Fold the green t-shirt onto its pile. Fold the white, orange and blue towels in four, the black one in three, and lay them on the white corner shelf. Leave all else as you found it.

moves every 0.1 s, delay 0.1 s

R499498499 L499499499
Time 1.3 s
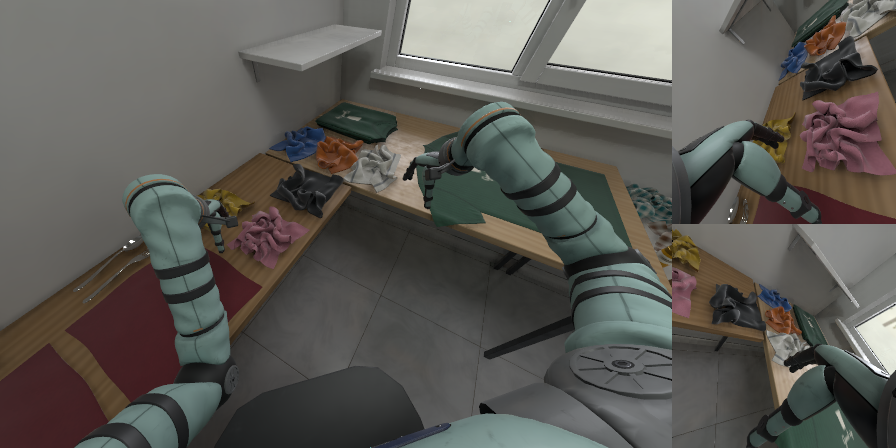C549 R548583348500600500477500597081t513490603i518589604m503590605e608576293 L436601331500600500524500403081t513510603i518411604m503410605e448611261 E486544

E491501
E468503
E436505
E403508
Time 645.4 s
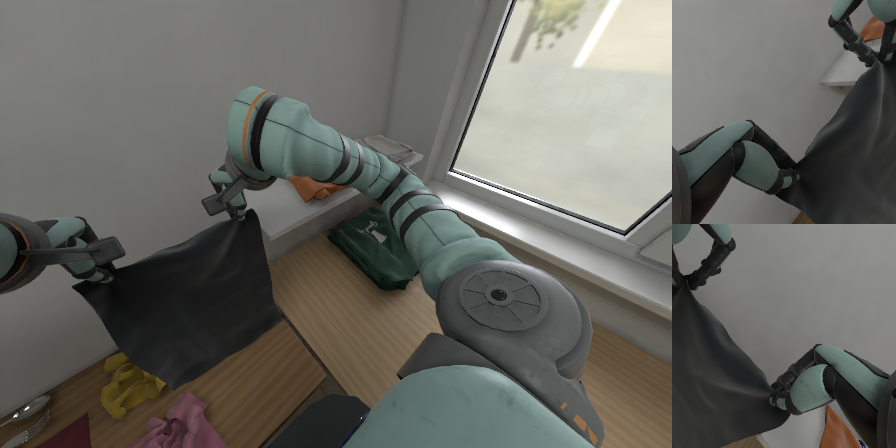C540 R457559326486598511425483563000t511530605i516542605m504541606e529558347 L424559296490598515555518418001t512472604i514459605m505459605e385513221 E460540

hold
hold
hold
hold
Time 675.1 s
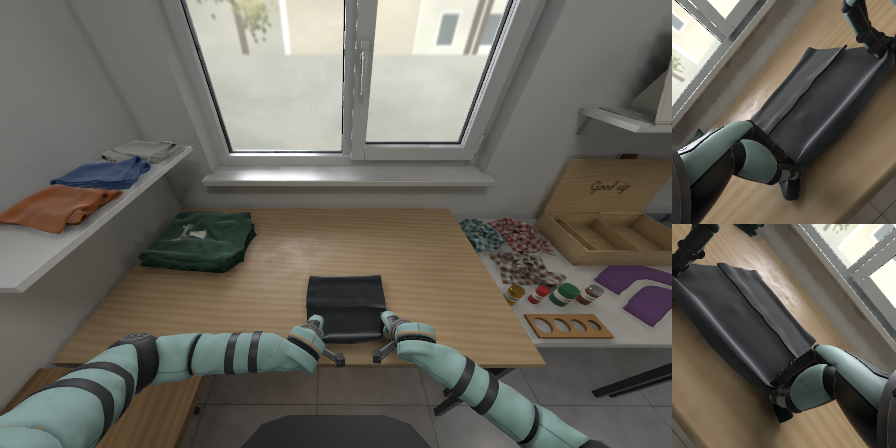C541 R534663320499600500491500600000t513532605i519544605m503544604e594619248 L487662317500600500495500400000t512469606i514457605m504458604e412605283 E500540

R499480508497500499500 L498477509497500501500
R499481511496500499500 L498478512496500501500
R499484513495500499500 L498479515495500500500
R499485515495500500500 L497481517494500500500
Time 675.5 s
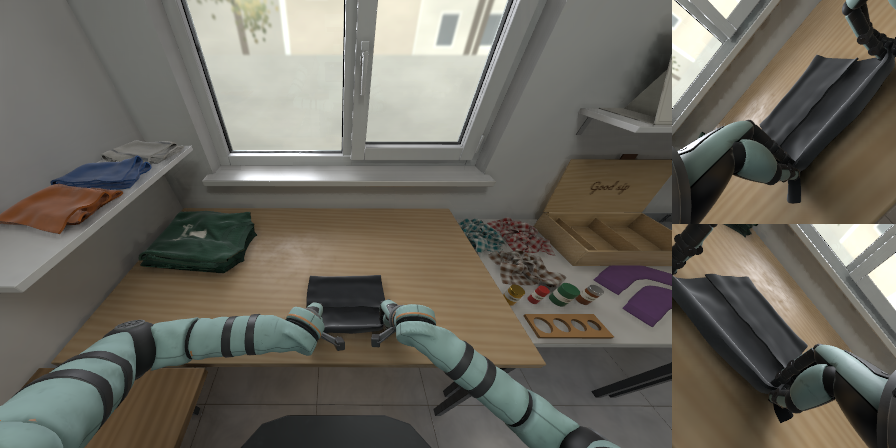C541 R534655324500600495493505600000t513532605i519544605m503544604e591619254 L486653322500600495495495400000t512469606i514457605m504458604e411601288 E500540

R499486516494500500500 L497483519494500501500
R499488516493500499500 L497485521494500501500e502483515
R499490517493500499500 L497487522493500500500
R499493518494500499500 L497491523493500500500
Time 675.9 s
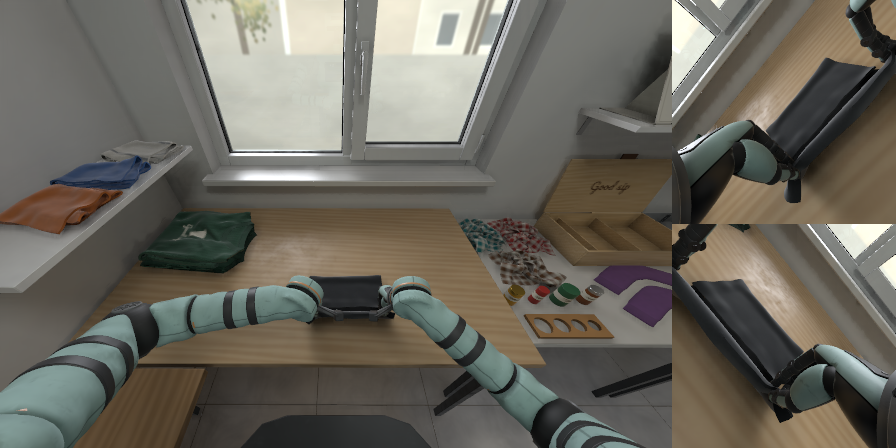C541 R533649330501599486493514599000t513532605i519544605m503544603e587617263 L485646330499599486495486401000t512469606i514457605m504458604e412594293 E500540

R499495519493500499500 L497494524493500500500
R499498520492500499500 L497497524493500500500
R499499520493500499500 L497499525493500500500
R499500520493500499500 L496500525492500500500
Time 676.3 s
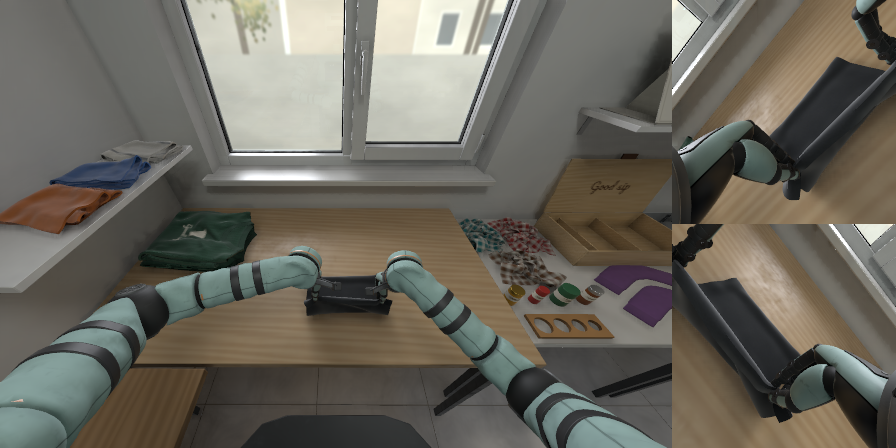C541 R532647339501597474493526596000t513532605i519544605m503543603e582613273 L485644340499597475495474403000t512469606i514457605m504459604e415589298 E500540

R499502520492500499500 L497503524492500501500
R500504519493500499500 L497506524493500501500
R500506517494500499500 L497509522494500500500
R500509516494500499500 L498512520494500500500
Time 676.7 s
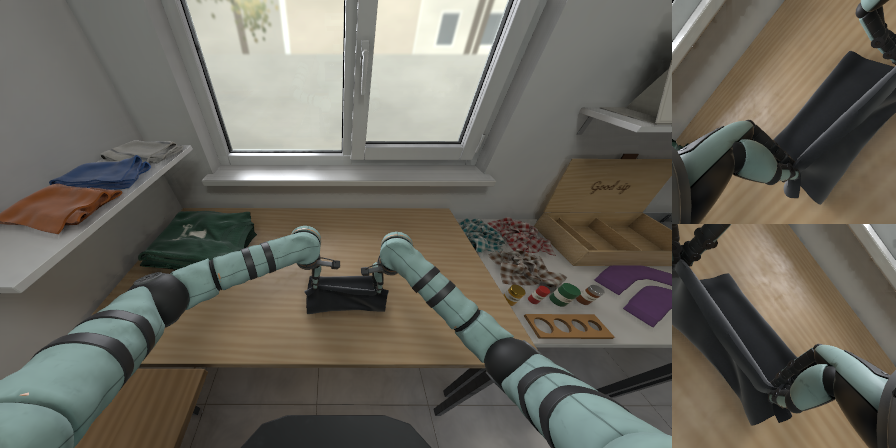C541 R532649347502593463493537593000t513532605i519544605m503543603e576608282 L484646350498593462495462408000t512469606i514457605m504459604e423587302 E500540

R500511514494500499500 L498515516495500500500
R501511511496500499500 L498515512497500500500
R500510507498500500500 L497513509498500501500
R501508504499500500500 L497510506499499501500
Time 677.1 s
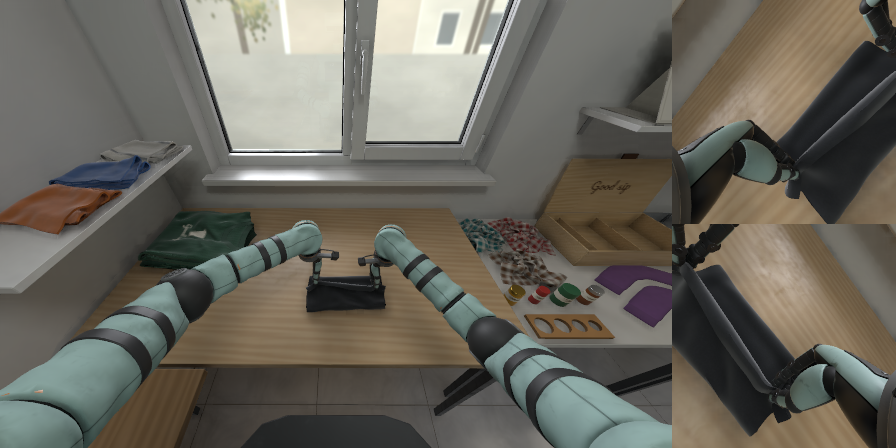C541 R531653354503589454493546589000t513531605i519544605m503543603e570604289 L484653358498589454495454411000t512469606i514457605m504459604e433587303 E500540

R501505502 L498507504
R501502500500500499500 L499503501500500500500
hold
hold
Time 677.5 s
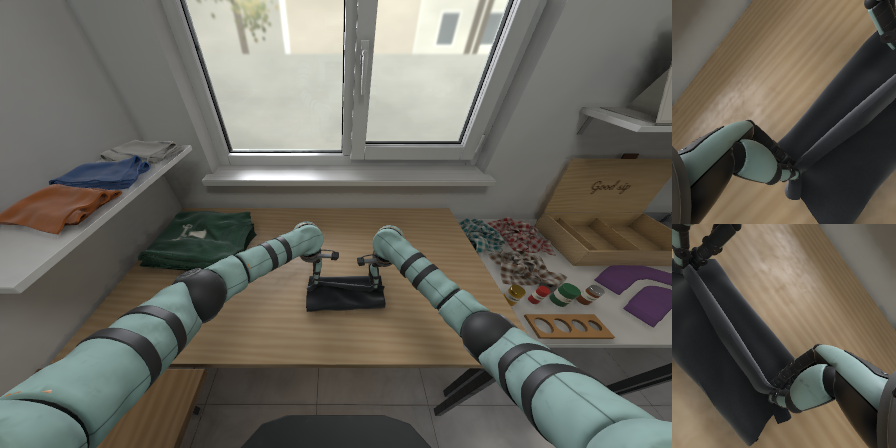C541 R531656355503588453493547588000t513531605i519544605m503543603e568603290 L484656360498588453496452412000t512469606i514457605m504459604e438587303 E500540

R501499499 L498499502
R501499500 L498499505
R501500500 L499499506
R502500500 L499499505
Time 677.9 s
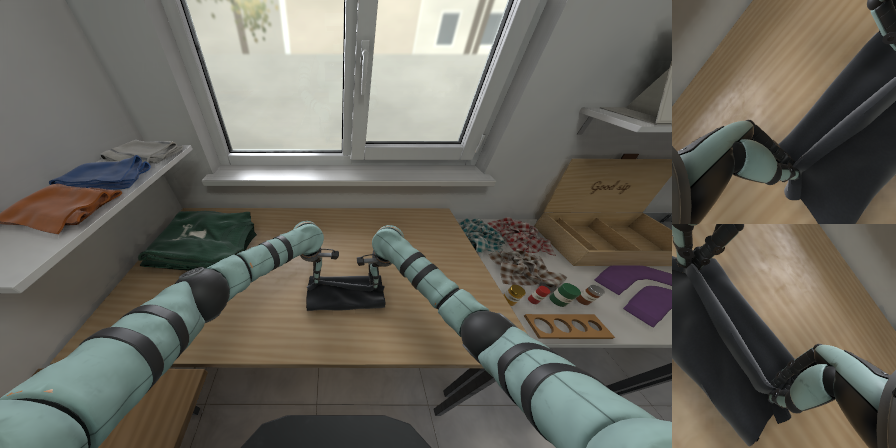C541 R531656356503588453493547588000t513531605i519544605m503543603e568602291 L484656361498588453496452412000t512469606i514457605m504459604e440587304 E500540

hold
L498498500
hold
hold
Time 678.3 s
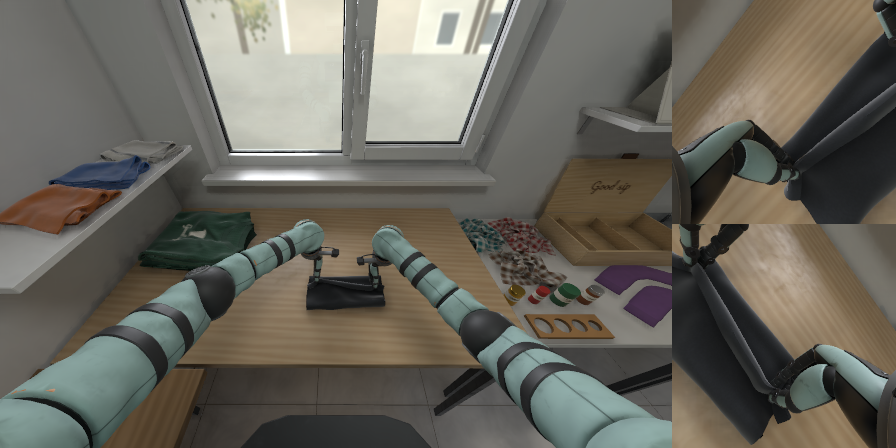C541 R531656356503588453493547588000t513531605i519544605m503543603e567602291 L484657363498588453496453412000t512469606i514457605m504459604e442586304 E500540

hold
L498498499
R501498499t501510496i498497498m500504501 L498497499t502486495i503506498m500496501
Rt500493499i499511500m500515502 L498497500t501505499i503492501m499487502
R501498500t500482500i500521500m500521502 L498497500t500518499i502478500m499477502
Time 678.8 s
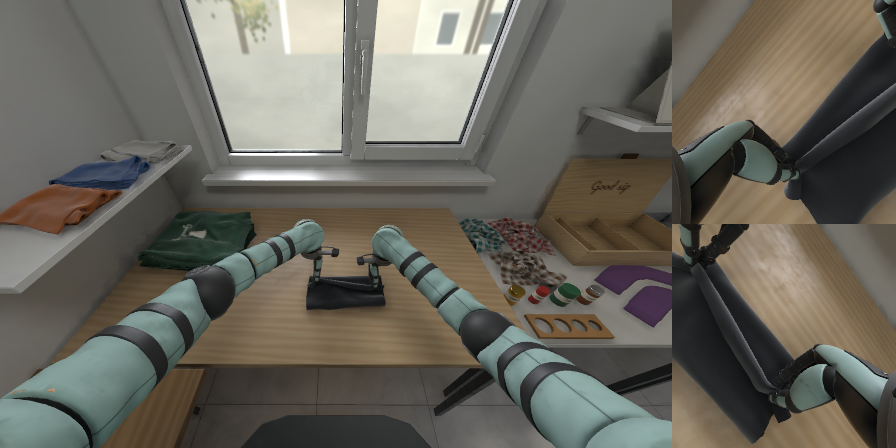C541 R531656356503588453493547588001t513532604i519545606m503546604e567602291 L484656363498588453496453412000t513470606i516457606m504457604e442586304 E500540

R501497500501500500500t500479501i499521500 L499497500501500500500t500519499i501476500m500480501
R500497501502500500500m500511500 L500497500502500500500t500515499i501481498m500486500
R500498502503500500500t500494500i499505500 L500497501504500500500i500492498
R500498503505500501500m500502500 L500498503505500500500t500502500
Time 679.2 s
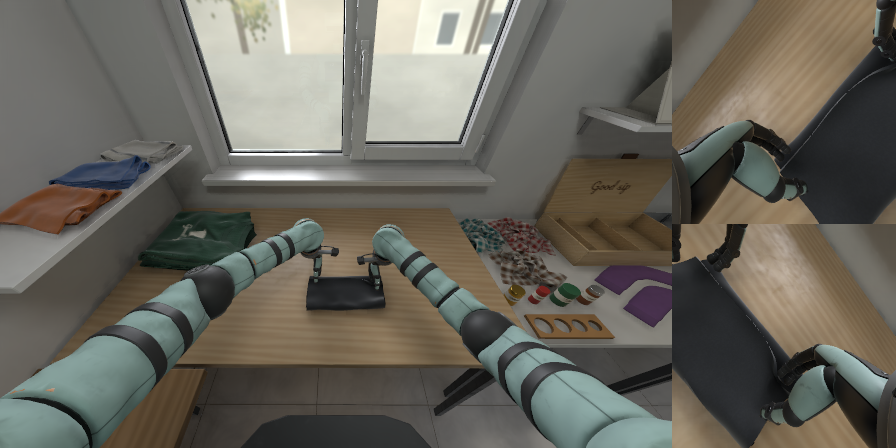C541 R531656357503589455494545589041t513513605i518567606m503566605e568602291 L483656364498589455496455411041t513487605i518434606m503435606e442586304 E500540

R500498505506500501500 L499499505505500500500
R500499506506500500500 L500499506506500500500
R500500508508500500500 L500499508508500500500i500500501
R500500509509500501500 L499499509509500499500
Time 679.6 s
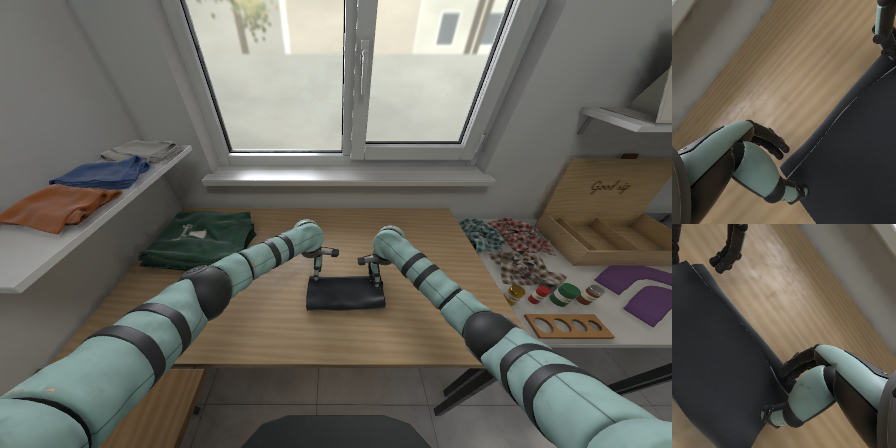C541 R531656360503593463493537593042t513512605i518567606m503567605e569603290 L484656367498593463496463407043t513489605i517433605m503433606e441586304 E500540

R500500510509500501500 L499499510509500499500
R500499511509500501500 L499500510509500500500
R500499511509500501500 L500500510510500500500
R500499511510500501500 L500500510510500500500
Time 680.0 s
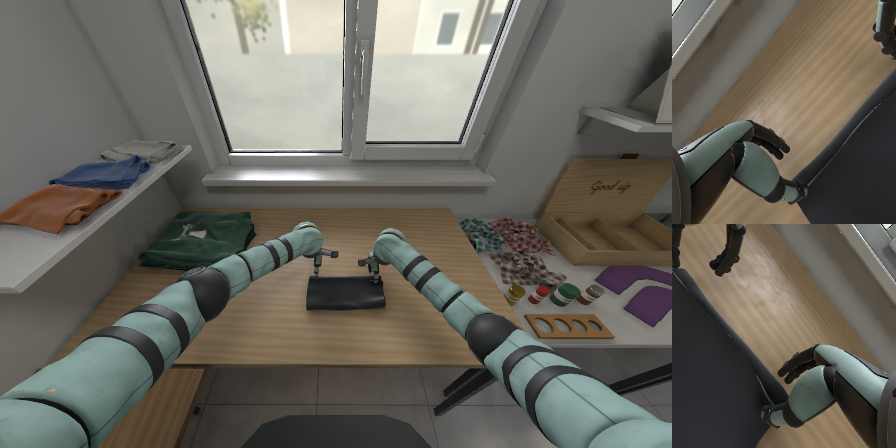C541 R532657366502597476493524597042t513512605i518567606m503567605e570603289 L483657373499597476496476403043t513488605i517433606m503433606e440586304 E500540

R500499510510500501500 L500498510509500499500
R500497509509500501500 L500497510509500499500
R500493508508500500500 L499494508508500500500
R500490507507500500500 L500490506507500500500
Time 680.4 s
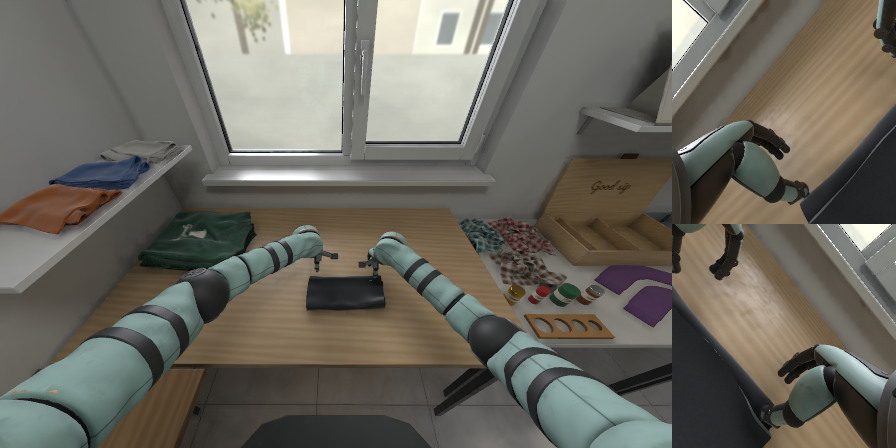C541 R532656371501599490493510599042t513512605i518567606m503567605e571604289 L484657378499599489495489401043t513488605i517433606m503433606e439587303 E500540

R500486504507500501500 L500485503507500499500
R500484501507500501500 L499483501507500499500
R500488499 L499488499e493496502
Le499496502
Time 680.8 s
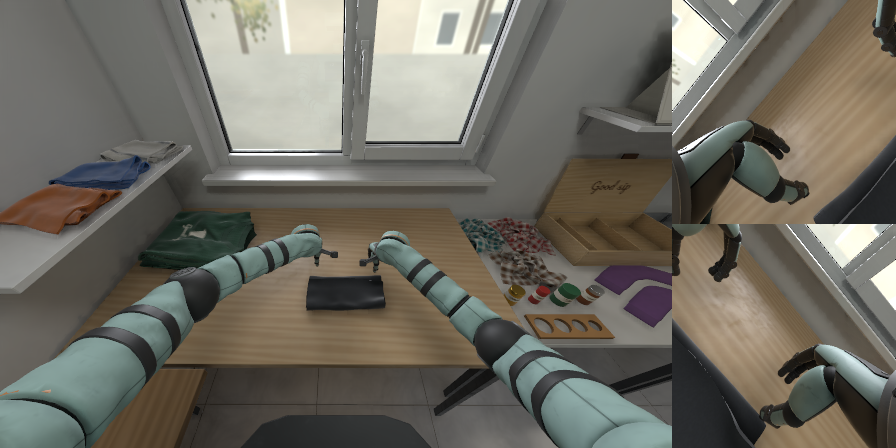C541 R532651373500600500492500600042t513512605i518567606m503567605e573604287 L484651381500600499495499400043t513488605i517433606m503433606e435587303 E500540

hold
L500499499
Rt500503500i500497500m500497500 Lt500497500i500503500m500503500
R499498496t500506500i500495500m500495500 L500498495501500500500t500495500i500505500m500505500
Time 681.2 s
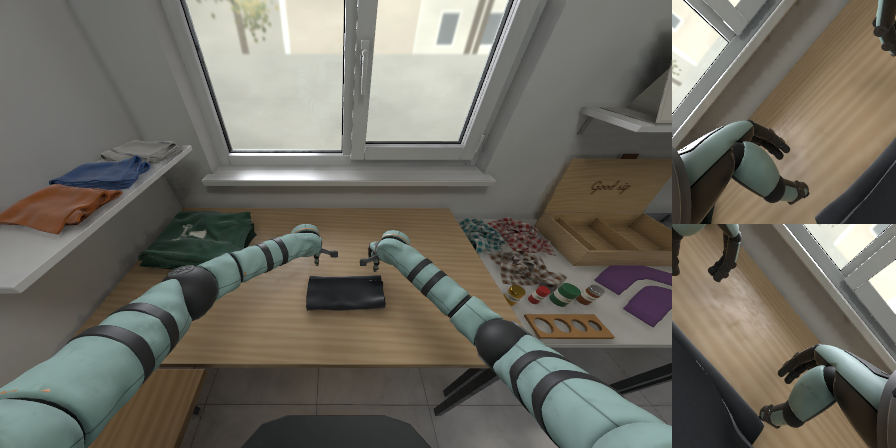C541 R532651374500600500492500600042t513512605i518567606m503567605e574604287 L484651381500600499495499400043t513488605i517433606m503433606e434586304 E500540

R499498493i500494500m500495500 L500498491t500495500i500506500m500505500
R499499491t500505500i500494500m500495500 L501499488t500495500i500507500m500505500
R498500489500499500500t500504500i500493500m500495500e505502496 L501499486t500495500i500507500m500506500
R497500487t500504500i500493500m500495500 L501499483499501500500t500495500i500507500m500506500
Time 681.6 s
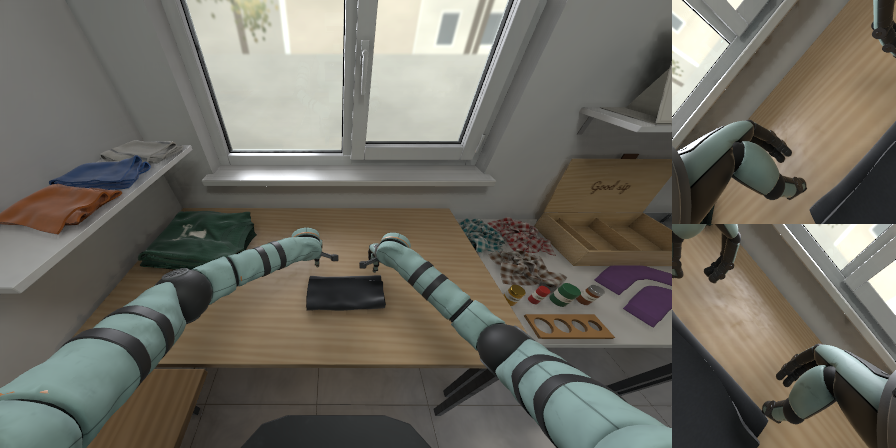C541 R531651371500600500492500600029t513518605i518560606m503560605e575606286 L484651377500600500495500400030t513483605i517441606m503439606e432587303 E500540

R498500485500499500500t500504500i500493500m500495500 L501500481t500494500i500507500m500506500
R498501484500498500500t500505500i500493500m500495500 L502501480500501500500t500494500i500507500m500506500
R497500485t500505500i500493500m500495500 L502501480t500494500i500507500m500506500
R497501485500499500500t500505500i500493500m500495500 L502501480t500494499i500507499m500506499
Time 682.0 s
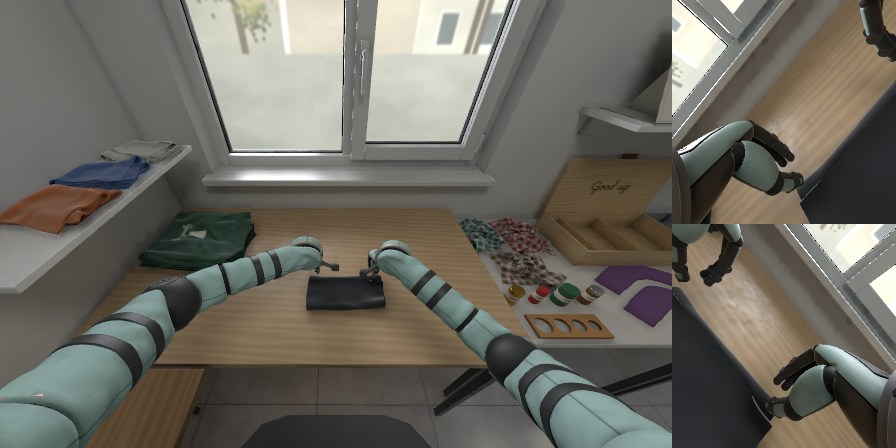C541 R530652365500600500490500599017t513523605i518551606m503554605e577608282 L485652369500600500494500400016t513476605i517449606m503447606e426589301 E500540

R498501485500498500500t500505500i500493500m500495500 L501501481500501500500t500494499i500508499m500506499
R499501485t500505500i500494499m500495500 L501501481t500494500m500505500e492502496
R499501486500499500500t500506500m500494500 L501502480m500504500
R499503486500499500500t500506500m500494500 L500503481499501500500t500496500m500505500
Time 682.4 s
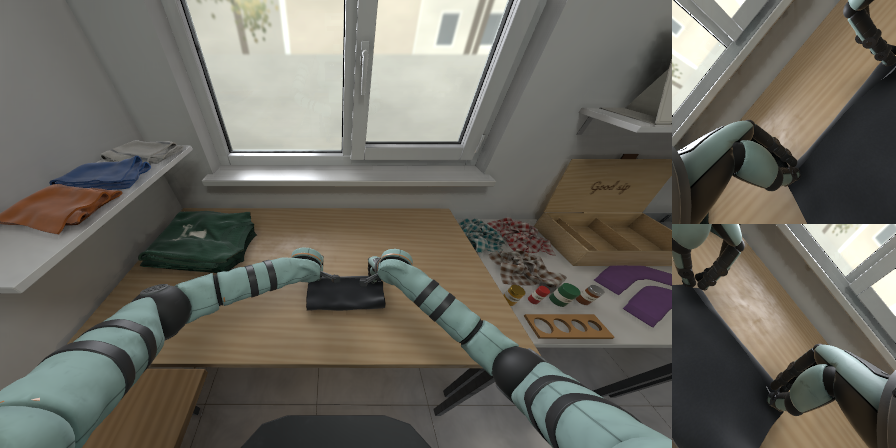C541 R529653359500600500488500599004t513529605i518543606m503548606e579611278 L485653361500600500493500400001t513469605i517457605m503454605e422592298 E500540

R499504486500498500500t500506500i500499500m500495500 L501504482t500494500
R499506488m500499499 L501506485t500495498i500503499m500501499
R499509491t500507498i499495499m500498499 L500508490t501488495i500508497m500503498
R499508495t501512495i499492497m500496498 L500508494t501488495
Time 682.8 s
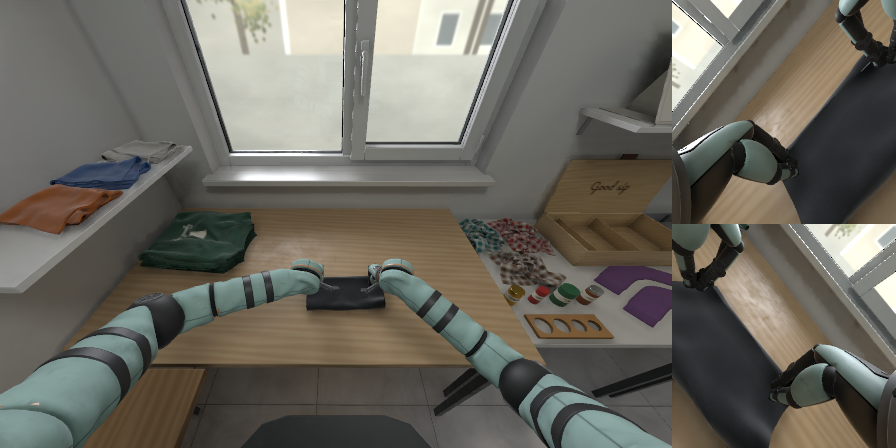C541 R529656354500600500486500599000t513534605i518543606m503543605e581613274 L486656354500600500492500400000t513466605i518457605m503457604e419595296 E500540

R500506497t501512495i499491496m500495498 L500506497t500496499i500503499m500501500
Rt501504499i500497499m500499500 L500503498i499503499m500500501
Rt501503499i500497499
Rt501503499i500497499
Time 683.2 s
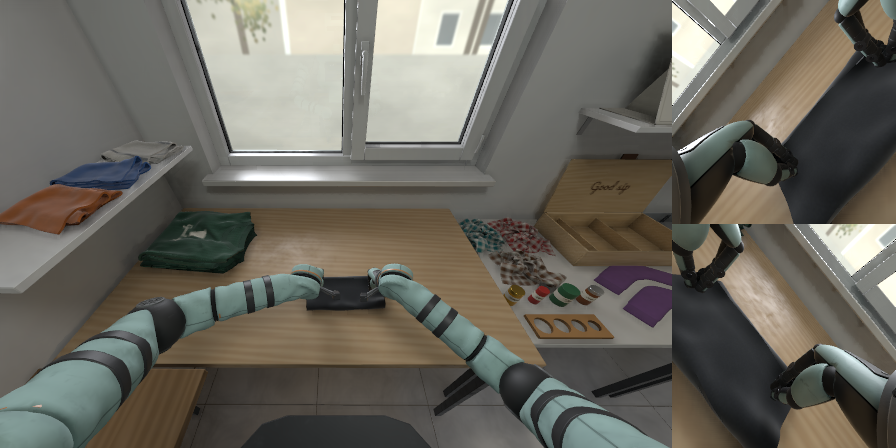C541 R529658353500600500486500599000t512535604i518543606m503541605e581614273 L486659353500600499492499400000t512465604i518458606m503458605e420596295 E500540

Ri500497499
R500499499 Lt501496499
R500500500
R500501501 L500501500t501497499
R499503502 L500503500
R500505503 L499505500
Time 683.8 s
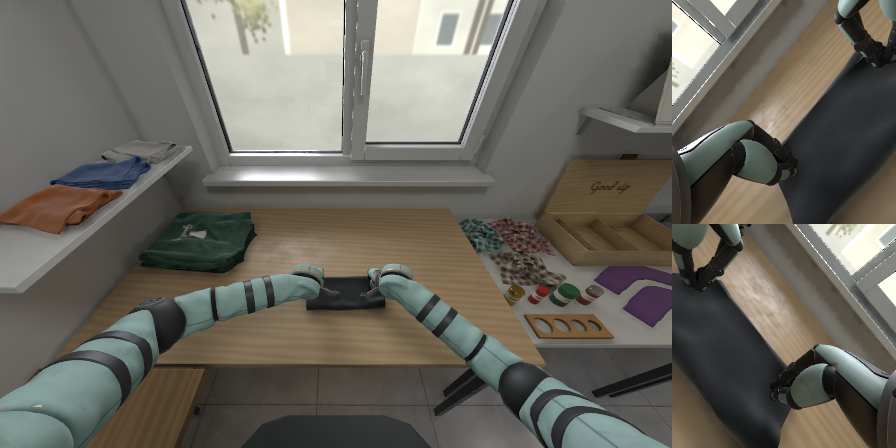C541 R529659353500600500486500599000t512535604i518542606m503541605e581614273 L486659353500600499492499400000t512465604i518458606m503458605e420596295 E500540

R500506502 L499507500i500503499
R500506501 L500507499
R500506500 L500506499
R500504499i499496499 L500504499t501496499i499505499
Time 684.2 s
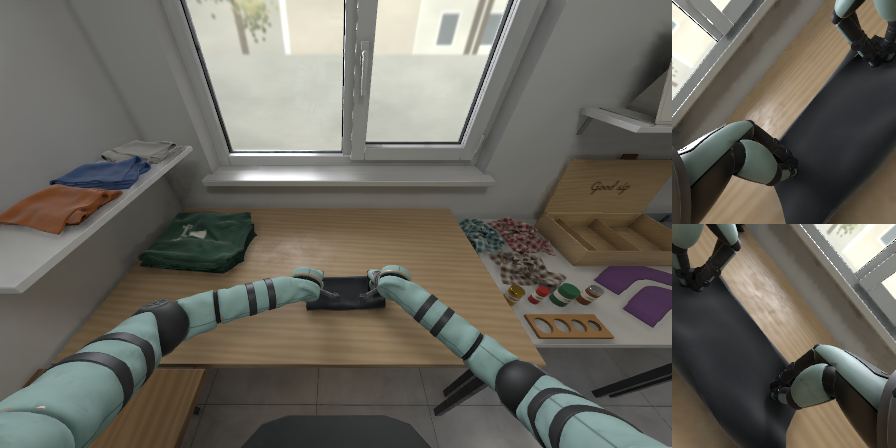C541 R529662354500600500486500599000t512535604i518542606m503541605e580614273 L485662353500600499492499400000t512465604i518458606m503458605e421598294 E500540

R500502496t502511496i499490496m501497499 L500502497t501489496i498509496m500502498
R500500493t502518492i498486493m501495497 L500500493t502482492i498514494m501505497
R500499489500499500500t503519492i498487494m501494497 L500499489500501500500t503481492i498513494
R499499484 L500499485
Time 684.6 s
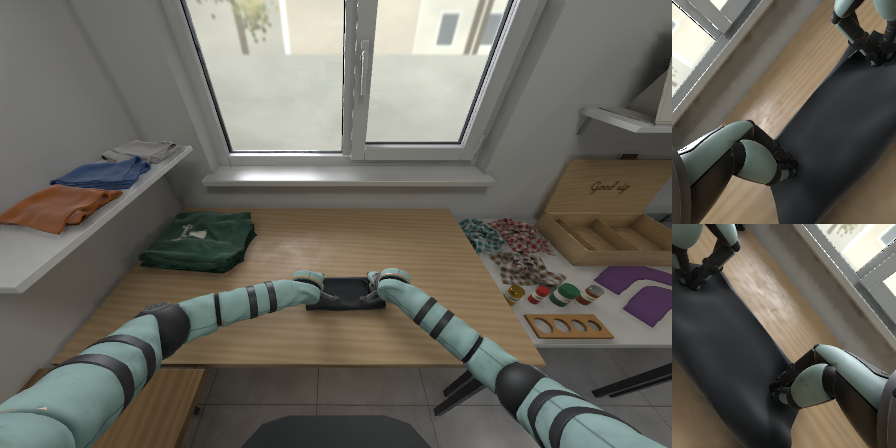C541 R529664353500600500486500599000t511537604i519539604m504540604e580615272 L486664352500600500492500400000t510464604i517461604m503459604e421599293 E500540

R500499482 L500499482e493502496
R500499481e507503490 L499499482
R499499481500499500500t504515493e507503491 L499499482500501500500m500506497
R500500482 L500499482
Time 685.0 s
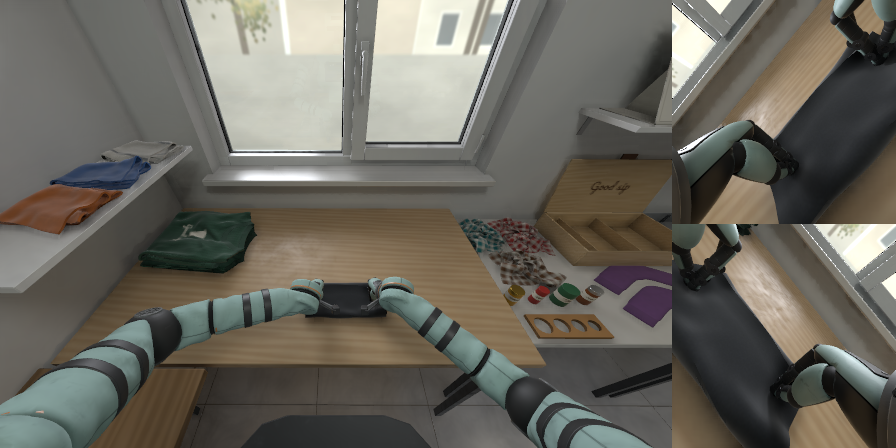C541 R529664346500600500485499599000t511540603i517539604m505541605e582616268 L485664346500600500491500400000t511462603i518462604m504458605e418600291 E500540

R500500485 L500499485
R500499488 L500499489
R500499492 L500499493
L500499497
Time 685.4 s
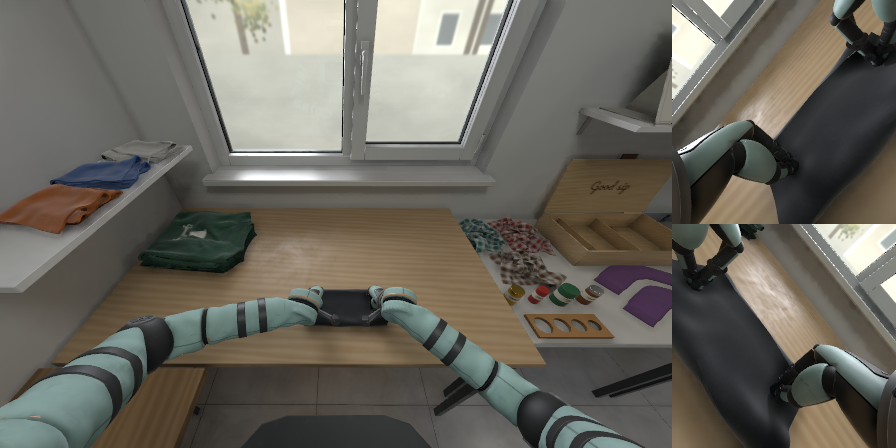C541 R529664340500600501484499599000t511540603i517539604m505541605e585618263 L485664339500600500490500400000t511461603i518462604m504458605e415602289 E500540

hold
L500499499
hold
R500499497 L500499497
R500499493 L500499493
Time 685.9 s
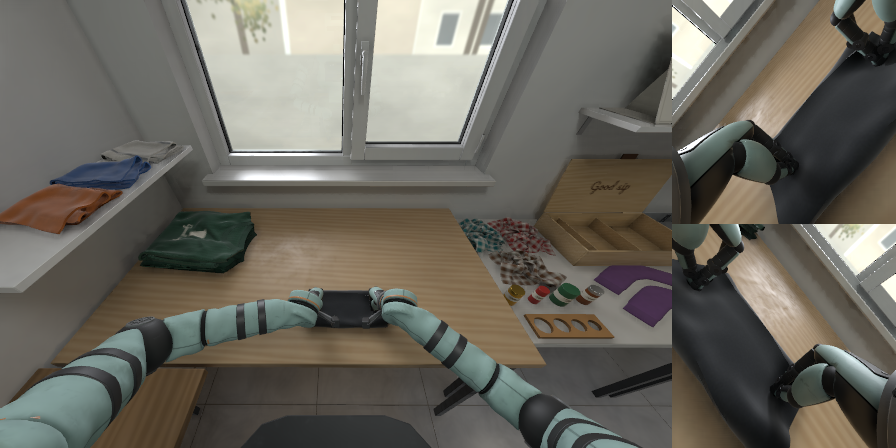C541 R529664339500600500484500599000t511539603i517539604m505541605e585618262 L485664339500600500490500400000t511461603i518462604m504458605e415602288 E500540

R500499489500499500500 L500499489
R500499486 L500499486500501500500
R500499482 L500499483
R500499480 L499499480
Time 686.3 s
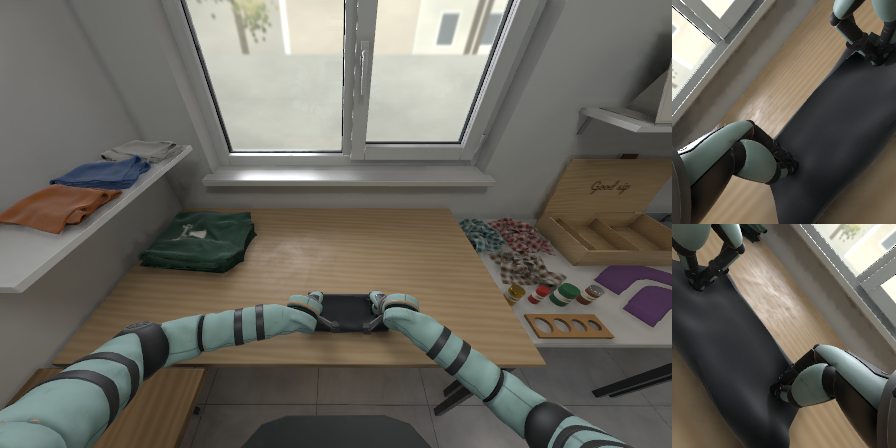C541 R529664335499600500484500599000t511540603i517539604m505541605e586619259 L485664335500600500490500401000t511461603i518462604m504458605e414603286 E500540

R500499479500499500500 L499499479e495504493
R499500478 L500499479e496503494
R499500479 L500499479
R500499479 L500500479
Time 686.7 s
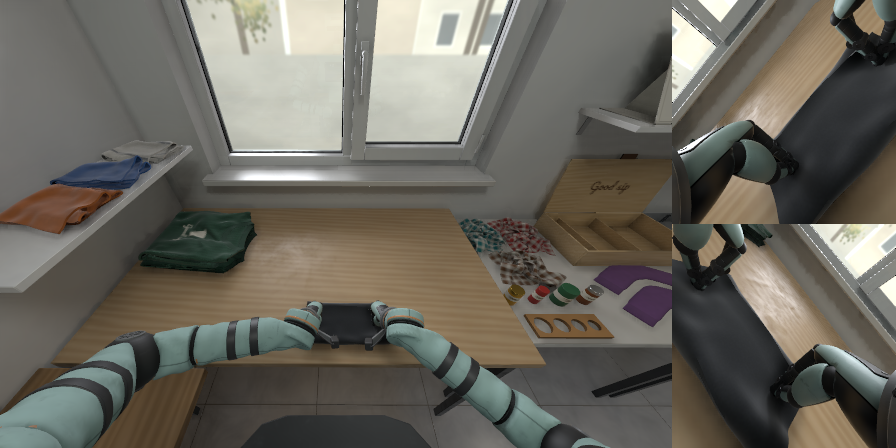C541 R529664326500600501483499598000t511540603i517539604m505541605e588621252 L485664326500600500490500401000t511461603i518462604m504458605e412605283 E500540

R500499478499499500500 L500499479500501500500
R500499478e506500487 L500499479
R500499479e506500487 L500499479
R500500479500499500500 L500499479
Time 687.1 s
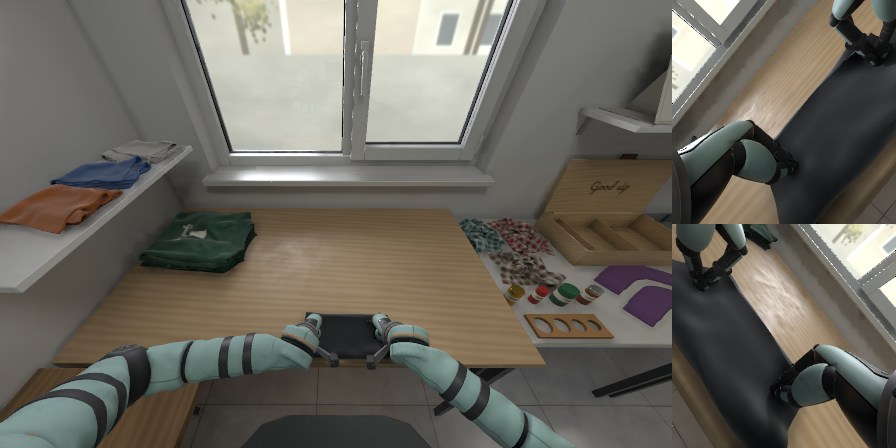C541 R529664317500600500482500598000t511540603i517539604m505541605e590621246 L485664317500600500489500401000t511461603i518462604m504458605e410608279 E500540

R500500480 L500500481
R499499482 L500500483
R499499486 L500499485e498502495
R500499489 L500499489
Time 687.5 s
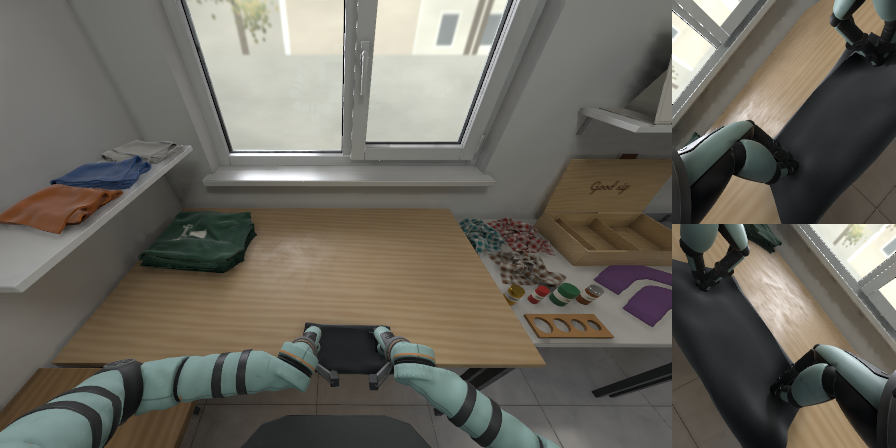C541 R528664309500600500481500598000t511540603i517539604m505541605e591621239 L485664309500600500489500401000t511461603i518462604m504458605e409611274 E500540

R500499493 L499499494
hold
R500496499 L500496499
R500491499 L500491499
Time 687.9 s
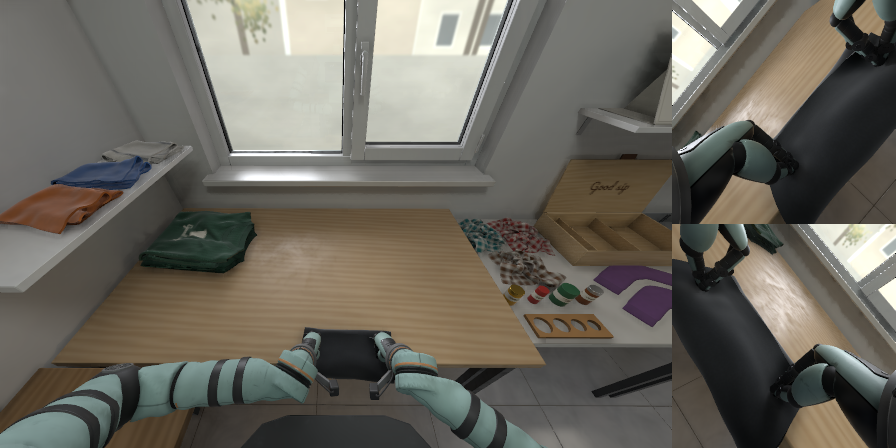C541 R528664306500600500481500598000t511540603i517539604m505541605e591621237 L485664306500600500489500401000t511461603i518462604m504458605e408611273 E500540

R500486499501499500500 L500485499501500500500
R500480499503499500500 L500480499503500500500
R500477499505499501500 L500477499505500500500
R500476499506499501500e506498500 L500476500506499499500e499500499
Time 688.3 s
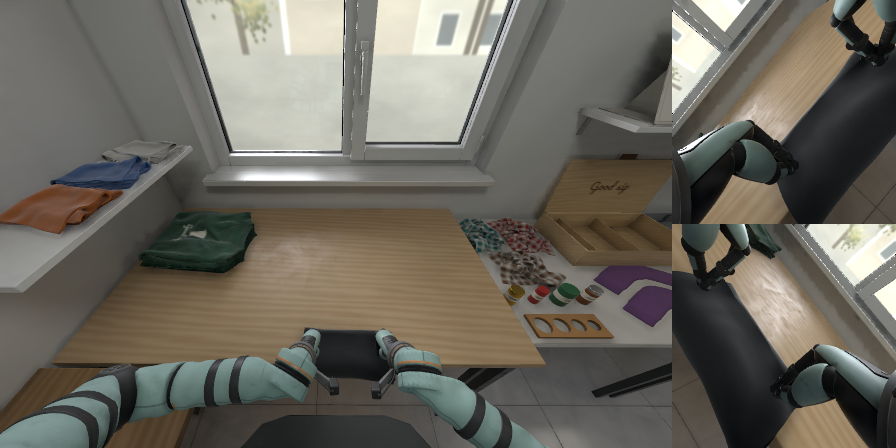C541 R528658305500600502480498598000t511540603i517539604m505541605e592621236 L485658306500600502489502401000t511461603i518462604m504458605e408611272 E500540

R500479500505500501500 L500480500505499499500t503490496i499505498m500504498
R500484500504500501500t503504499i500497499m499498499 L500485500504499500500
R500490500t501498500i501502501m498500500 L500490500
Rt501498500i501502501m499500500 L500495499501500500500
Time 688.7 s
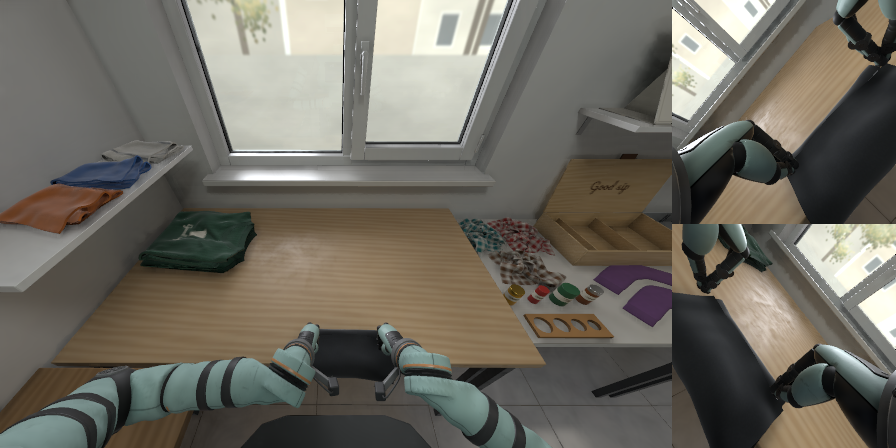C541 R528649306498600509479490597000t511539603i517539604m504542605e594620236 L485650306501600509490509401000t511462603i518462604m504458605e407612272 E500540

Ri501501500m499500500 Lt502496498i499501499m500502499
Rt501500499i501499500 Lt502501500i500498501m500500501
Rt501501499 Lt501500500
Lm500501500
